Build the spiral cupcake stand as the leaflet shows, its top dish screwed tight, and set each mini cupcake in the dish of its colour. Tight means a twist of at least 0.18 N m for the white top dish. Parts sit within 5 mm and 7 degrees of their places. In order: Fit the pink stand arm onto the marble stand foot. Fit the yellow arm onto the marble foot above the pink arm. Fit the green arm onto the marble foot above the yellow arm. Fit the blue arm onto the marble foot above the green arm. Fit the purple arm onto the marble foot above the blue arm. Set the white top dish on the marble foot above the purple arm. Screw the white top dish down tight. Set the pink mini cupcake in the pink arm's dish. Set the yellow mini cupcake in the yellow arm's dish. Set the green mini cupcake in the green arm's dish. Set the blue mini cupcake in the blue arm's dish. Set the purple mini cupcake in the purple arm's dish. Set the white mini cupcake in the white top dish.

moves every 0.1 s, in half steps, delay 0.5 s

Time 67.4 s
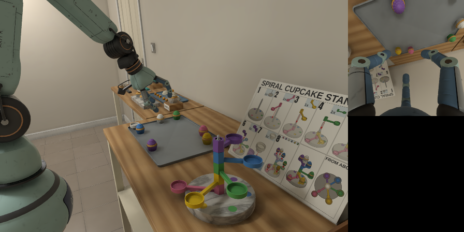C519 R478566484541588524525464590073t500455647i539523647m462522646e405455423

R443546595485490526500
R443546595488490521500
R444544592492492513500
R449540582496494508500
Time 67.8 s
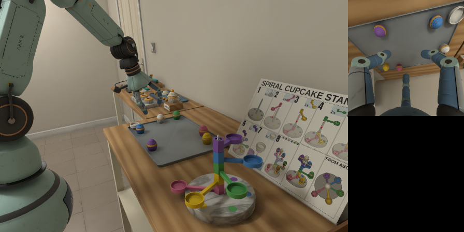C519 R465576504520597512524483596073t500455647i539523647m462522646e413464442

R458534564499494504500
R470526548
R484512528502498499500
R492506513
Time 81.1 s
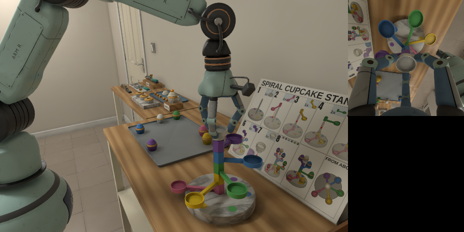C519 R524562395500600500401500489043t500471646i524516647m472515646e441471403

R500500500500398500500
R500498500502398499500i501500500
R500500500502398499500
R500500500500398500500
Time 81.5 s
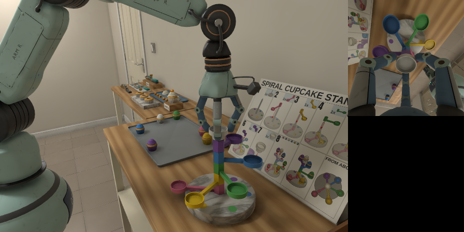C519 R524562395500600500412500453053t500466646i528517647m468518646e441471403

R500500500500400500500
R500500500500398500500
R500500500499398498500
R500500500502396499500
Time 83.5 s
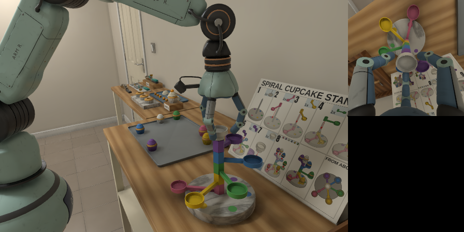C519 R524562395500600500532500595056t500464646i531518647m468518646e441471403

R500500500499398498500
R500500500499398498500
R500500500500406500500
R500500500500442500500
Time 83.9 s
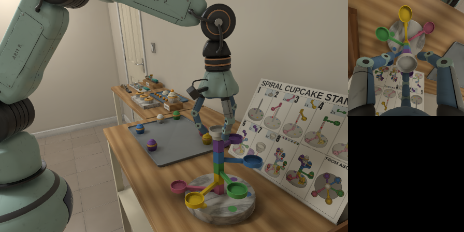C519 R524562395500600500456499590056t500464646i531518647m468518646e441471403

hold
hold
R500500500500500500500
hold
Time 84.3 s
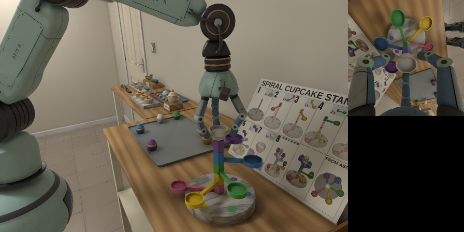C519 R524562395500600500407500536056t500464646i531518647m468518646e441471403

Rt500505500i496497500m504498501
R500500500500504500500
R500500500500506500500i496497500
R500500500500506500500t500505500i496497500m505498500
R500500500500506500500i496497500m505497500
R500500500500506500500t500504500i496498500m501499499
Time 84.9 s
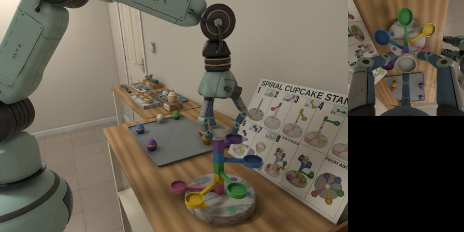C519 R524562395500600500404500527056t500464646i531518647m468518646e441471403

R500500500500512500500t500501500i498499499m503498499
R500500500500546500500t500504498i493497497m507496497
R500500500500584500500t500508497i489495496m512493496
R500500500500600500500t500509497i488494495m513492495
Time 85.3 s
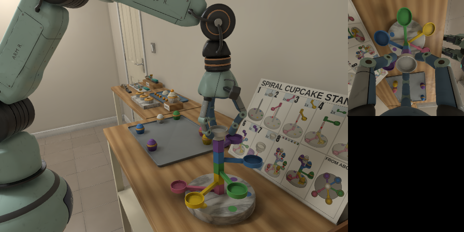C519 R524562395500600500405500531045t500471646i526515647m473516647e441471403

R500500500500604500500
R500500500501602502500m511492496
R500500500501602502500i488494496
R502500499500602500500
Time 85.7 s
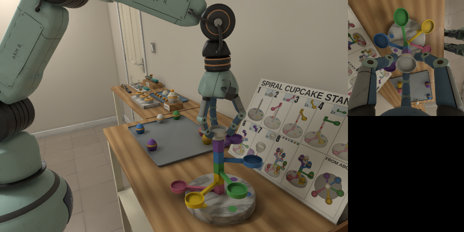C519 R524562395500600500416500554043t500472646i526514647m474516647e441471403

R503500501500602500500
R502500499500602500500
R502500499500604500500
R502500499500602500500
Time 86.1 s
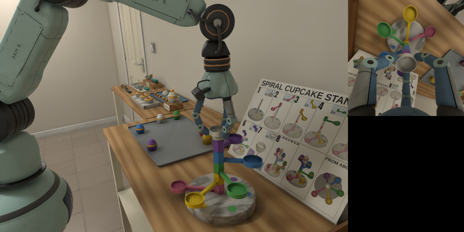C519 R523562395500600500487500599042t500472646i525514646m474515647e441471403

R502500499501604502500i486496495m510493496
R502500499501602502500
R502500499500604500500
R502500499500604500500
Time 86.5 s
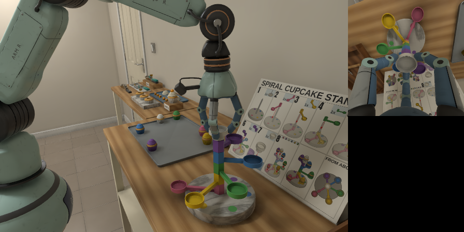C519 R523562395500600500552500585042t500472646i526513647m475515646e441470403

R504500499500604500500
R503500497500604500500
R501498497500604500500
R501498497500604500500
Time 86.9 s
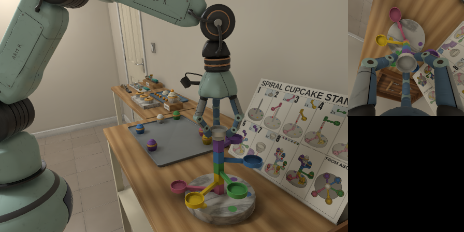C519 R523562395499600500597500524042t500472646i526514646m475515646e441471403

R501500497498602501500i488496496
R501500497498602501500
R501498497500602500500
R501498497500602500500
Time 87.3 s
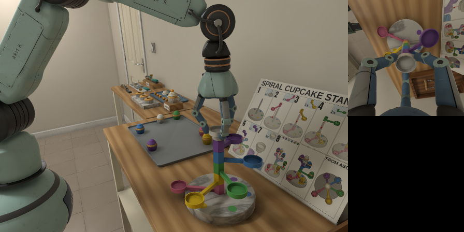C519 R524562395500600501585501448042t500471646i525513646m474514646e441471403

R501498497500604500500
R499498498500602500500
R499498498498602501500
R499498498498602501500i490495496m512495496
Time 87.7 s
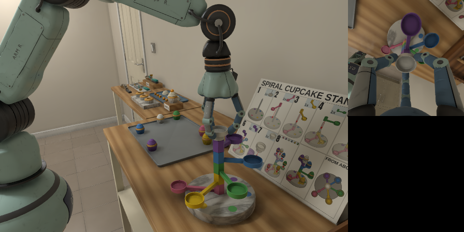C519 R524562395499600500524500403042t500471647i525514646m474514646e441471403

R499498498500604500500
R499498498500604500500
R500498500498594501500
R500498500498558501500
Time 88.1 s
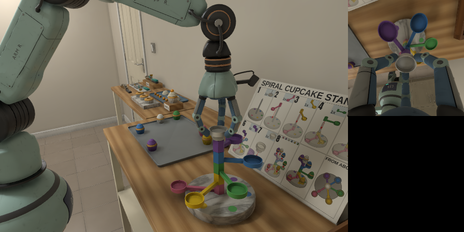C519 R524562395500600501449501414042t500471647i524514646m474514647e441471403

R500498500500520500500
hold
hold
hold
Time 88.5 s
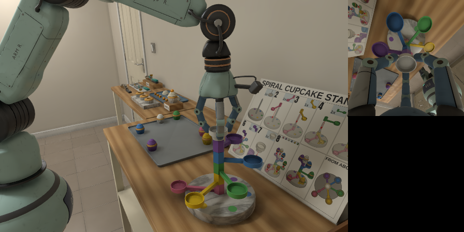C519 R524562395500600500403500475042t500472646i525514646m474515647e441471403

hold
R499498498
hold
hold
R497498499500498500500t500504498i494497498m506497498
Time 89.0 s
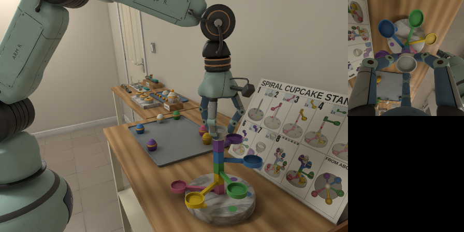C519 R524562395500600500400500491042t500472646i525514646m474515647e441471403

R498498501500494500500t500499500i499500500m501500500
R498498501500488500500t500498500i502501500m498501500
R500498500500478500500t500496500i504502500m497503500
R500500500500446500500t500494500i506503500m495504500
R500502500500410500500i504503500m497502500
R500500500500394500500
R500500500500390500500i501501500
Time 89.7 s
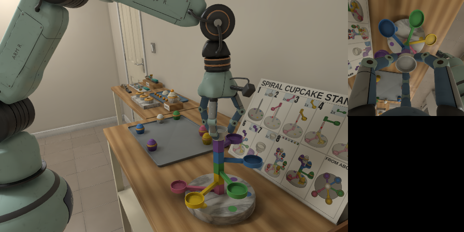C519 R524562395500600500401500486045t500470647i526515647m473515647e441470403

R500500500500390500500
R500500500500390500500
R500500500502392499500
R500500500502390499500
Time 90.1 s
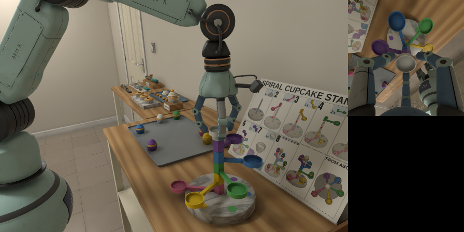C519 R524562395500600500425500434055t500464647i530517647m469518647e441471403

R500500500499392498500
R500500500499390498500
R500500500500390500500
R500500500500390500500
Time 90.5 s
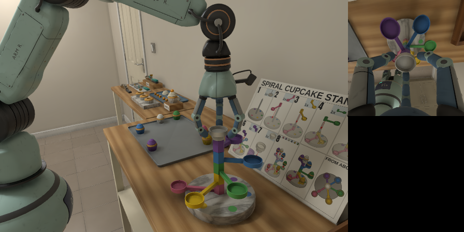C519 R524562395500600500499500400056t500464647i531518647m469518647e441471403

R500500500500390500500
R500500500500390500500
R500500500500390500500
R500500500500390500500
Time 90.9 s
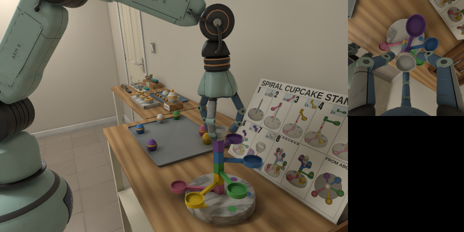C519 R524562395500600500572500431056t500464647i531518647m469518647e441470403

R500500500500390500500
R500500500500390500500
R500500500500390500500
R500500500500392500500
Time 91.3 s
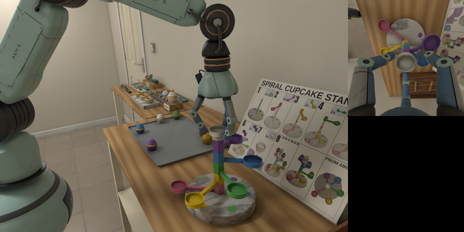C519 R524562395500600500600500508056t500464647i531518647m469518647e441470403

R500500500500392500500
R500500500500390500500
R500500500499390498500
R500500500499390498500
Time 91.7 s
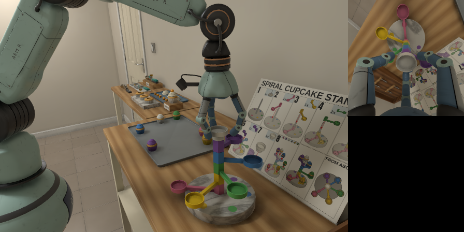C519 R524562395500600500561500579056t500464647i531518647m469518647e441471403

R500500500500392500500
R500500500500392500500
R500500500500390500500
R500500500500398500500
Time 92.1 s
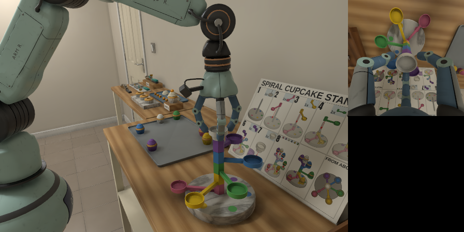C519 R524562395500600500483500599056t500464647i531518647m469518647e441471403

R500500500500436500500
R500500500500476500500
hold
hold
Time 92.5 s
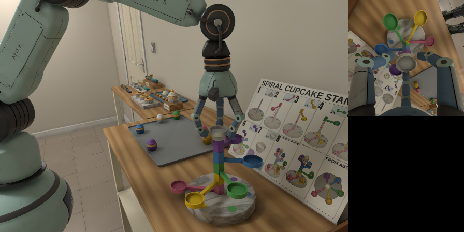C519 R524562395500600500416500554056t500464647i531518647m469518647e441471403

hold
hold
hold
hold
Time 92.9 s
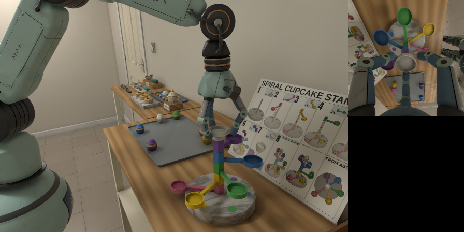C519 R524562395500600500404500528056t500464647i531518647m469518647e441471403

R500502500
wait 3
R500500500500504500500t500505500i496498500m505497500
R500500500500506500500
R500500500500506500500t500505500i496498500m505497500
R500500500500506500500t500505500i496498500m505497500
R500500500500506500500t500505500i496497500m501499499
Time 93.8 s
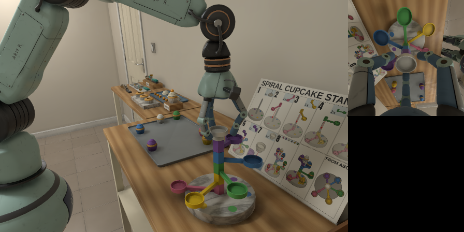C519 R524562395500600500404500528056t500464647i531518647m469518647e441471403

R500500500500512500500t500501500i496497500
R500500500500546500500t500502500i499499500m503498499
R500500500500582500500t500505498i495497498m508495498
R500500500500600500500t500509497i491495496m512492496
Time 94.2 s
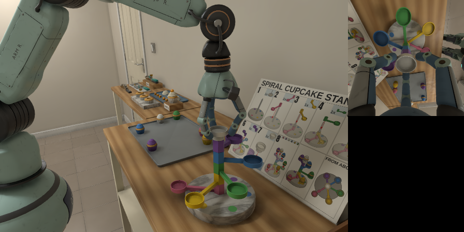C519 R524562395500600500405500532046t500469647i527516646m473515647e441471403

R500500500500602500500t500510496i488494495m513492495
R500500500500604500500
R500498500500602500500t500509497
R500498500500604500500m512492495
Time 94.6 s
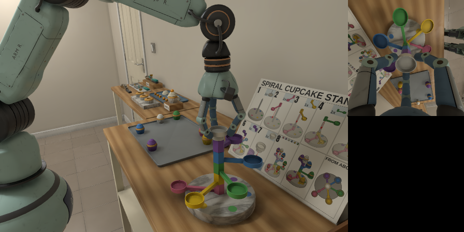C519 R524562395500600500422500562043t500471647i526514647m474515647e441471403

R502498499501602502500
R502498499501602502500
R502498499500604500500
R500498500500604500500m511491496
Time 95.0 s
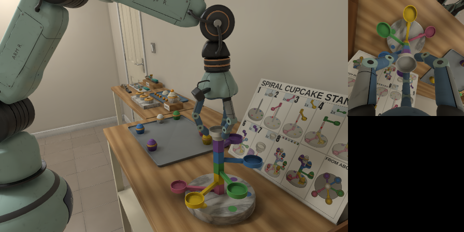C519 R524562395500600500479500598041t500472646i525514646m475515647e441471403

R500498500500602500500
R502498499500602500500
R502498499500602500500
R500498500500602500500
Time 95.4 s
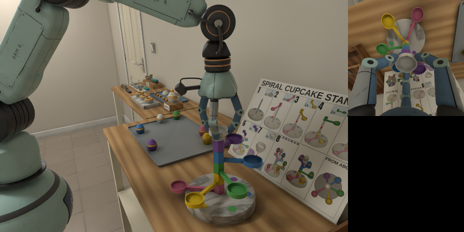C519 R524562395500600500562500579041t500472646i525514646m476515646e441471403

R500498500500602500500i487496496m510492496
R500498500500604500500
R499498498500602500500
R499498498500604500500
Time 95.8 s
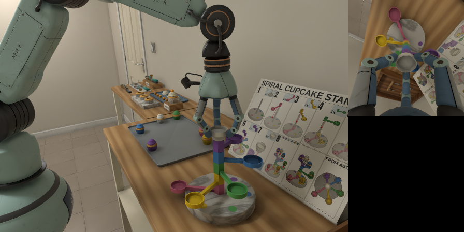C519 R524562395500600500597500523041t500471647i525514646m476514647e441471403

R499498498501604502500
R499498498501604502500
R499498498500604500500
R500498500500602500500
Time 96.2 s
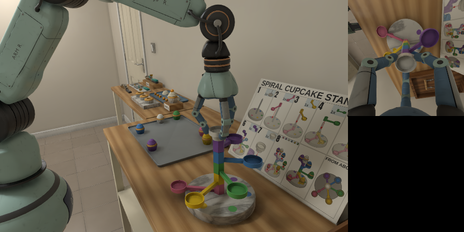C519 R524562395500600500586500448041t500471647i525514646m475514647e441470403

R500498500500602500500
R499498498500602500500i489495496m512493496
R500498500500602500500
R500498500500602500500
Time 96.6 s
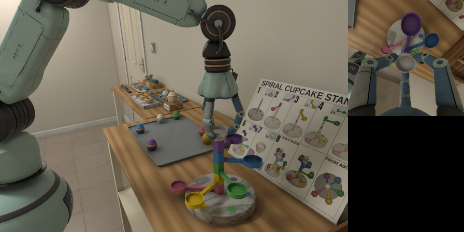C519 R524562395499600500524500403041t500471647i524514646m475514647e441471403

R500498500498602501500
R500498500498604501500
R500498500500596500500
R500498500500560500500
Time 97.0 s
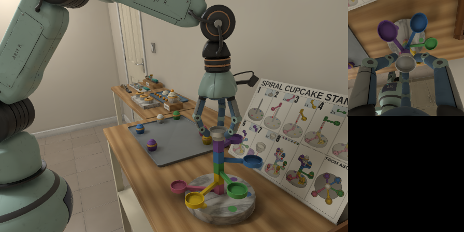C519 R524562395500600501449500414041t500471647i524514646m474514647e441471403

R500498500500520500500
Ri490494496m513493495
hold
hold
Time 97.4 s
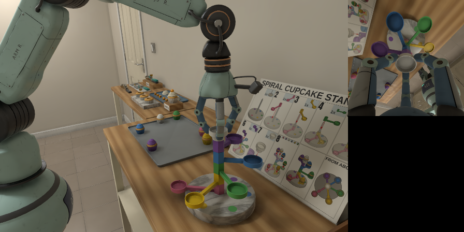C519 R524562395500600500403500474041t500472647i524515647m474514647e441471403

hold
hold
R500496500
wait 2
R500498500500496500500t500507498i492495497m510495497
R500498500500492500500t500502499i497498499m503498499
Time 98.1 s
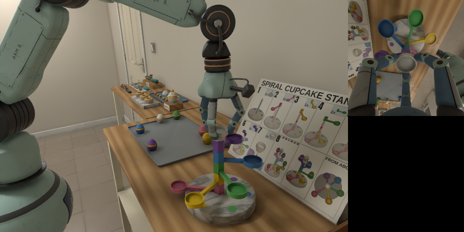C519 R524562395500600500400500491041t500472647i524514647m475514647e441471403

R500498500500490500500t500499500i501500500m499501500
R500498500500480500500t500497500i503502500m497502500
R500498500500448500500t500495500i504502500m496503500
R500500500499416498500t500493500i506503500m495504499
R500502500499400498500t500496500i504502500m497502499
R500500500500398500500
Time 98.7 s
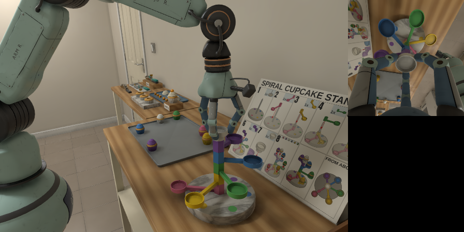C519 R524562395500600500401500486043t500471647i525515647m474515648e441471403

R500500500500398500500
R500500500500398500500
R500500500500398500500
R500500500500400500500
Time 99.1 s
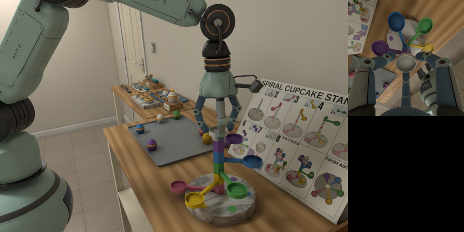C519 R524562395500600500423500436055t500464647i530518647m469518647e441470403

R500500500500400500500
R499500498500398500500
R500500500500398500500
R500500500500398500500
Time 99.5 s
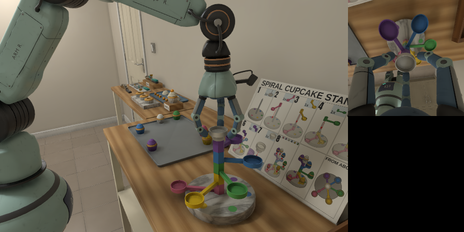C519 R524562395500600500500500400056t500464647i531518647m469518647e441471403

R500500500500400500500
R500500500500398500500
R500500500500398500500
R500500500500398500500
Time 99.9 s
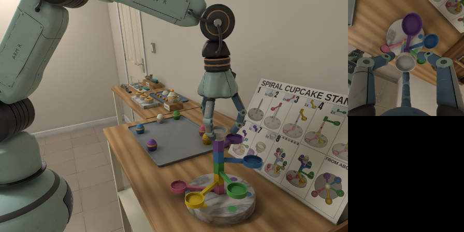C519 R524562395500600500563500422056t500464647i531518647m469518647e441471403

R500500500500400500500
R500500500500398500500
R500500500500396500500
R500500500500398500500
